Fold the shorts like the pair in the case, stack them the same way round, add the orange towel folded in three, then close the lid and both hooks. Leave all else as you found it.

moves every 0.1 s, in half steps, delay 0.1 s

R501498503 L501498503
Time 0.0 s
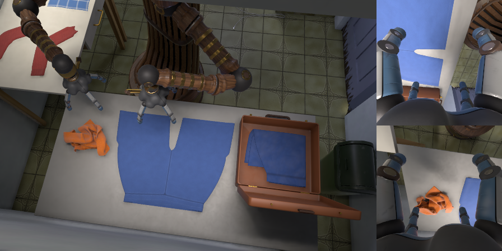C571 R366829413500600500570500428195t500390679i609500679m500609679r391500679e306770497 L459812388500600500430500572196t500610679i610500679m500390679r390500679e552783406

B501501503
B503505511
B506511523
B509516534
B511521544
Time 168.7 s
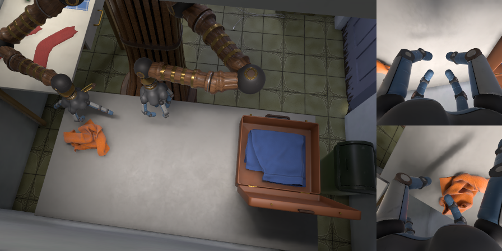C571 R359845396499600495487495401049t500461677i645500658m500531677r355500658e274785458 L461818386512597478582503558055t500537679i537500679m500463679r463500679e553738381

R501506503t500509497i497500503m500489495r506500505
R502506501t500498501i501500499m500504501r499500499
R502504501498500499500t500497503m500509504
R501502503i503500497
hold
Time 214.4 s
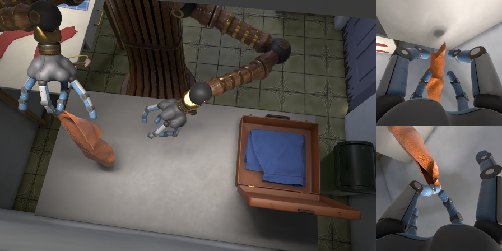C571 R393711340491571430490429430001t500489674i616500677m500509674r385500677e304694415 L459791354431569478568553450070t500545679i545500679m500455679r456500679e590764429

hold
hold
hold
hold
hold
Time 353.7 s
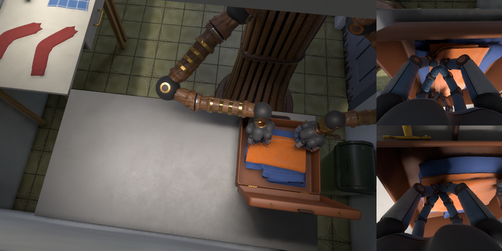C571 R583852359516598490559482421005t500489679i515503679m499514677r481503674e473785398 L633852352482598494560506420005t500514675i515498675m498490674r494502670e748770372

Rt500503496i491497493m501494496r507497500 Lt500493496i486502493m502510495r504498499
Rt500493499i503497499m501505501r500497504 Lt500495497i489502494m502507496r501498500
Rt500492500i504497500m501506502r499497504 Lt500496498i492502495m501505497r499498501
Rt500493501i504498500m501507503 Lt500498499i494502497m501502498r496498502
Rt500494501i505499500m500505502r497499502 Lt500499499i495502498m501501499r495497503
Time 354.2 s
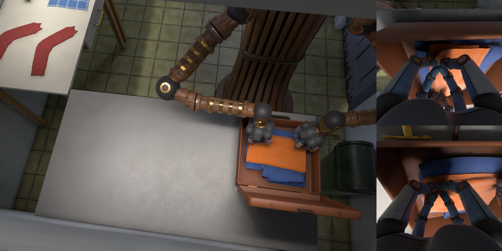C571 R583852359516598490559482421018t500481679i519500679m500518678r480500679e473785398 L633852352482598494560506420008t500515676i516498676m498488675r493502672e748770372

Rt500495500i506500500m500506500r495500500 L499498502t500501500i498502499m501499500r493498504
Rt500499500i502500500m500502500r497500500 L499496502t500504501i503502501m501494502r489498505
R499496502t500495500i506500501m500506500r493500500 Lt500511502i512502502m501485504r483499505
R499494502t500498500i502500500m500503500r497500500 L499494502t500506501i507501502m501491503r491499503
R501492503t500493500i507500500m500508500r492500500 L499492502t500508501i510500502m501490502r490500502
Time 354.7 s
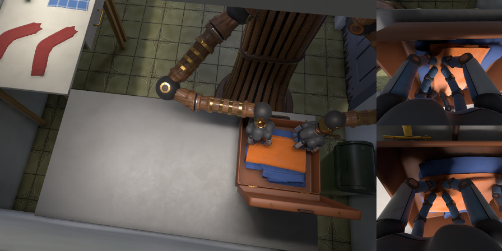C571 R583852359516598490559482421032t500474679i526500679m500525679r474500679e473785398 L633852352482598494560506420026t500524678i523500678m500478678r478500678e748770372

R501492503t500498500i502500500m500502500r498500500 L499492502t500503501i504500501m500496501r496500501
R498492504t500494500i507500500m500506500r494500500 L499492502t500508500i508500500m500491500r492500500
R498490504t500495500i506500500m500505500r495500500 L499490502t500507500i507500500m500492500r492500500
R499486502m500505500r495500500 L499488502
R501484503 L499484502
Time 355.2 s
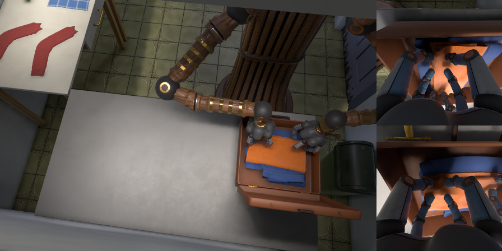C571 R583849359516598490559482421048t500466679i534500679m500533679r467500679e473784397 L633849352482598494560506420048t500534679i534500679m500467679r466500679e748769372

R501478503e499486493 L499478502r499500500
R501472503e499482491 L499472502
R499466502e499482491 L500466504
R498462504t500498500i502500500m500502500r498500500e498482490 L499460506t500503500i503500500m500497500r497500500
R499456506t500497500m500503500r497500500e498478488 L500452504500496500500
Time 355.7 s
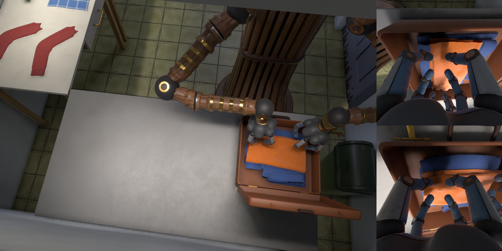C571 R583842359516598489559482421049t500465679i535500679m500535679r465500679e473780396 L633843352482598494560506420050t500535679i535500679m500465679r465500679e748765371

R499450508499500502500 L503448503501492498500t500502500r498500500
R492446509m500501500 L507444505503490499500
R486446512499500502500 L510442507503488499500
R485448515 L513440506501488498500
R482450516501500503500 L517442505502490496500
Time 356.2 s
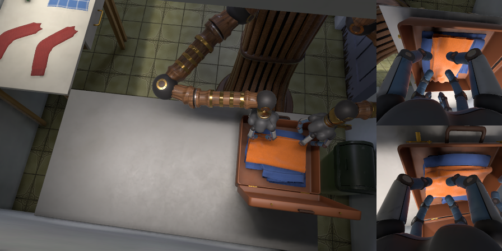C571 R581827362515598489559482421055t500463679i537500679m500537679r463500679e470772394 L635826353483598493567506426055t500537679i537500679m500463679r463500679e750756370

R480452515501500503500 L517446505503490499500
R482456516 L517452505503492499500
R485464515501500503500e488472502 L515460504501494498500e507468503
R486474512 L511468505501494498500
R493484506 L506482502
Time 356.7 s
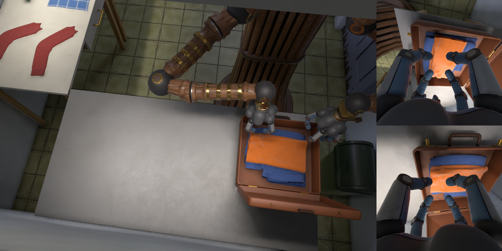C571 R576817365513599489559484421055t500463679i537500679m500537679r462500679e467765394 L640814354485599493573506432055t500537679i537500679m500463679r463500679e753748372

hold
R499500502
hold
L498496504t500503500i503500500m500497500r497500500
R497500503498502499500 L494486498500496500500t500504500i504500500m500496500r495500500
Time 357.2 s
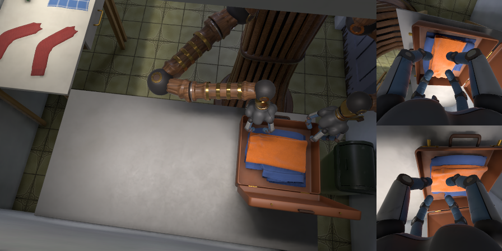C571 R576816365513599489559484421055t500463679i537500679m500537679r462500679e467765394 L640813354485599493573506432056t500538679i537500679m500463679r463500679e753748372

R493500501498504499500 L491476490500492500500i504500500m500496500r496500500
R489500500498504499500 L487470486500490500500t500502500
R487500499498504499500 L484464482503488499500
R487500501496504498500 L483460480503488499500
R485500500496504500500 L482456477500486500500
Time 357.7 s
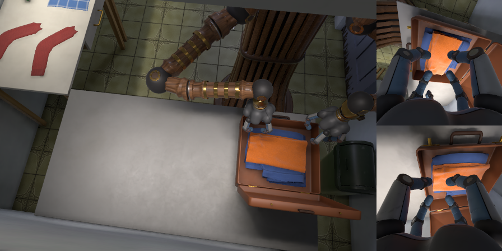C571 R574816365513598487557482419055t500463679i537500679m500537679r462500679e466765397 L637806350486599493579507439064t500542679i542500679m500458679r458500679e750744369

R485500500496506500500 L481452474500484500500
R485500500496506498500 L480450472503482499500e470462474
R481502498496506498500e487502520 L477448468503480499500e471460472
R479502498496506498500 L475444467502480501500e467464475
R479500498496508498500 L474442465502480501500e467464475
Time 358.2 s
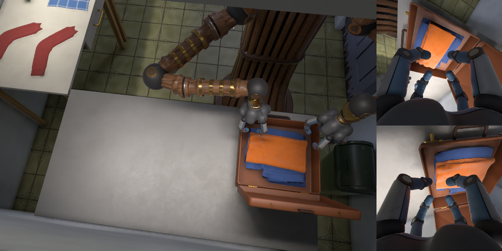C571 R569817364513598483552478417055t500463679i537500679m500537679r462500679e461766403 L631791340488599493589507455064t500542679i542500679m500458679r458500679e742732361

R481502498496508498500 L473444462503478499500e462466473
R479502498496508498500 L472444458503476499500e456458475
R477502497496508498500 L470444454503476499500
R477500499494508499500 L468444454502474501500
R475500498494510499500 L468444454500472500500
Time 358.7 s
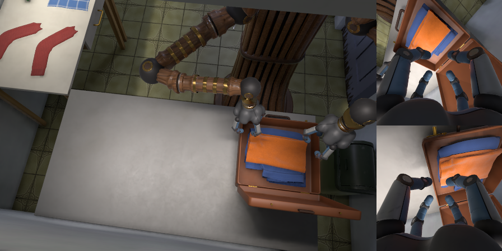C571 R562818362513597478545474414055t500463679i537500679m500537679r462500679e457768411 L623775328490599493597508476064t500542679i542500679m500458679r458500679e730721355

R477502499494510498500 L467444451501472498500
R476502496494508498500 L466442448501470498500e440458477
R476502496496508498500 L463444445501470498500e439454480
R476502496496510498500 L463444445503470499500e436458481
R475502498494510499500 L465448444503468499500e434468481
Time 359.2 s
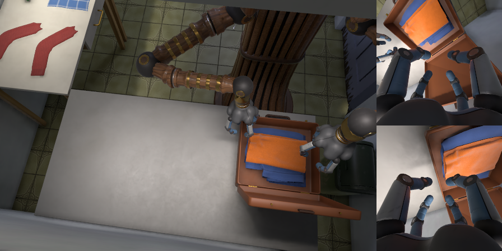C571 R555818361513595473536470412055t500463679i537500679m500537679r462500679e453770420 L613760313494600494600506505064t500542679i542500679m500458679r458500679e714710349

R475502498494510499500 L465452444501468498500e434470482
R477502497494510498500 L467458445501470498500e433474484
R477502497494508498500 L470464444501470498500e434478487
R477502497494508499500 L474474443501472498500e436486488
R477500497494510499500 L477482447501474498500e437490488
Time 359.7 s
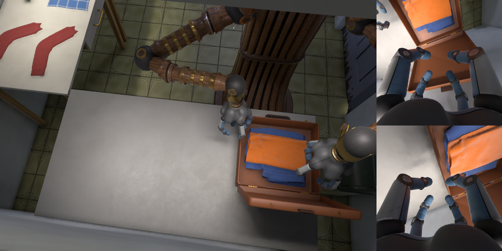C571 R548819359511594467528465411055t500463679i537500679m500537679r462500679e450773430 L603749297497600496594504533064t500542679i542500679m500458679r458500679e697702345

R479500498496510498500 L479488447501478498500
R479502498496508498500 L482488446501482498500
R479502498494508498500 L485492448501484498500
R481500498496508500500 L486494451500486500500
R483500499496508500500 L488494456500486500500
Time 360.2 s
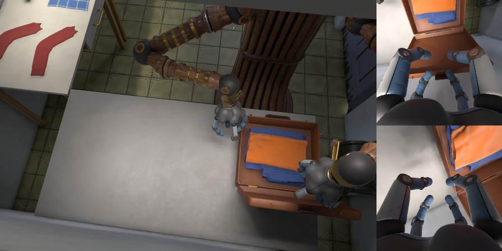C571 R542820358510592462520461410055t500463679i537500679m500537679r462500679e448775438 L597747282499600499587501550064t500542679i542500679m500458679r458500679e680703343

R484502497496506498500 L491496461501486498500e441500496
R486502498496506498500 L494498469501488498500
R486500498496506498500 L496498474498492499500
R487498499496506498500 L498502480498494499500
R487498499496506500500 L498502484498496499500
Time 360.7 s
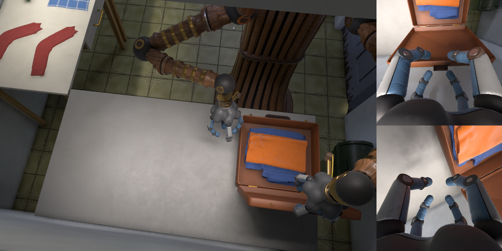C571 R537821357509591458514458411055t500463679i537500679m500537679r462500679e447777444 L595747273500600501581499558064t500542679i542500679m500458679r458500679e669703342

R489500500 L499504487
R491500501498504499500 L500504489497498501500
R494500499498504499500 L501504492497496501500
R496500500498504499500 L504502495
R497500501
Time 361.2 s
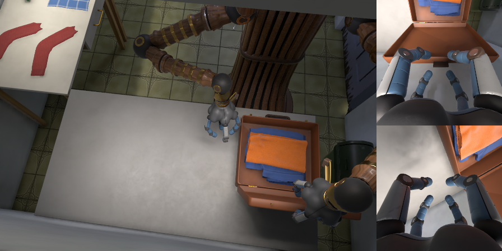C571 R534821356508590456510456411055t500463679i537500679m500537679r462500679e447778448 L594748269500600500580500560064t500542679i542500679m500458679r458500679e666704342

L504500502500500500500
hold
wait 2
L503498503
R504498502 L505498504
R506496501 L507498505
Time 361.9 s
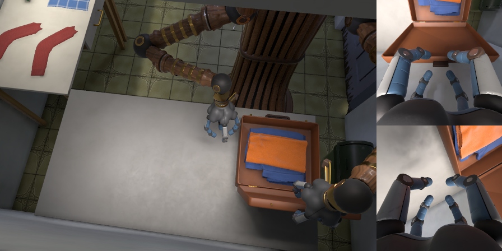C571 R534821356508590456510456411055t500463679i537500679m500537679r462500679e447778448 L594748269500600500580500560064t500542679i542500679m500458679r458500679e665704342

hold
hold
hold
hold
L503498499t500494500i494500500m500506500r505500500
L505498493502500501500t500489500i488500500m500511500r511500500
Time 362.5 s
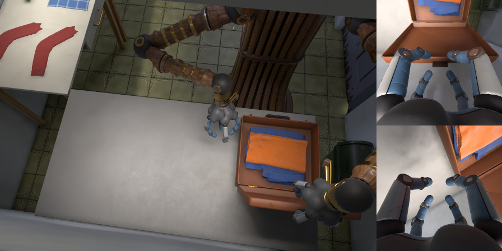C571 R535821356508590456510456411055t500463679i537500679m500537679r462500679e447778447 L595748269500600500580500560064t500542679i542500679m500458679r458500679e666704342

L504500491504500500500t500497499i495500498m500505498r505500498
L503502488t500489495i483500493m500516493r516500493
L503502488503500499500t500496500i496500500m500504500r503500500
L505500489503500499500t500499502i500500503m500500503r499500503
L502502494504500500500t500501502i503500503m500497503r498500503
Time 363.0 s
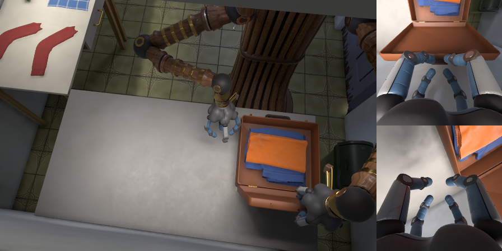C571 R534821356508590456510456411055t500463679i537500679m500537679r462500679e447778447 L595748266501600504580497560038t500529677i528500677m500472677r471500677e658706342

L504504500t500494498i491500496m500508497r508500497
L504508502t500499500i499500500m500501500r501500500
L506510502500498500500i502500501
L505512504503500499500i505500502
L503514503
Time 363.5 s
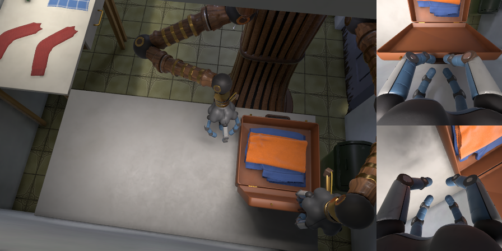C571 R535821356508590456510456411055t500463679i537500679m500537679r462500679e447778447 L595751265501600506579496561038t500529678i528500678m500472678r471500678e655707342

L500516504
L502516505
L505514504
L506510502
hold
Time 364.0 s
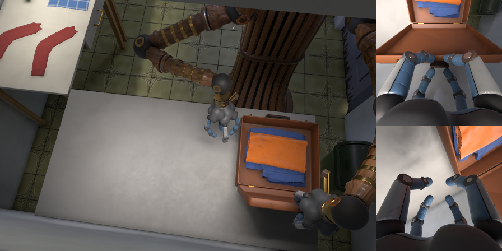C571 R534821356508590456510456411055t500463679i537500679m500537679r462500679e447778447 L595755265501600507580495560039t500530679i530500679m500471679r470500678e656709341

L503502503
L503502503500500500500
hold
hold
L503502508t500501501i501501501
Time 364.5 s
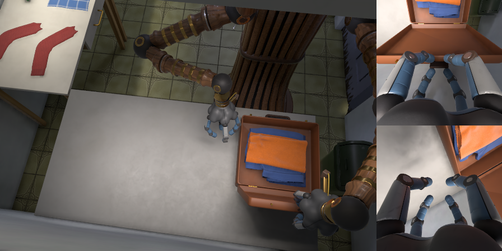C571 R535821356508590456510456411055t500463679i537500679m500537679r462500679e447778447 L595755265501600507580495560039t500529678i529500678m500471679r470500678e656710341

L505500513502498501500e499496502
L506498516e504496502
L506498518
L506496522
L507494525i503501501
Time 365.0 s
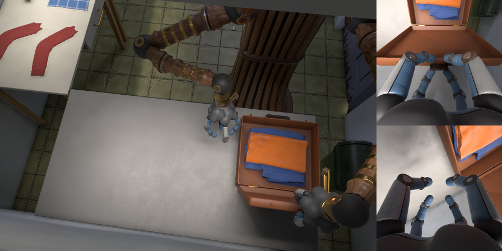C571 R535821356508590456510456411055t500463679i537500679m500537679r462500679e447778447 L595755268501600508579494561040t500530679i528500678m500470679r470500679e661708341

L507494525
L506496527
L505494528i501500500
L506492531i499499499
L507492534499500502500r501501500
